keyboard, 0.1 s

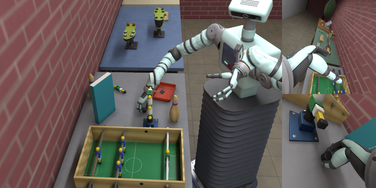R -19 1165 1378, 3 100 -3, -81 1 -58, 22, tips 13 20 104, 21 56 106, 5 55 105. L 241 651 895, -96 27 2, -6 -29 96, 81, tips 13 10 103, 18 -89 104, 3 -89 105. Base. Camera 1185, -2 60 80, 100 3 0

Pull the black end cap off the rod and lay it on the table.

R> w1 x14 thumb -2 -5 2 index 2 4 2 middle 0 1 1
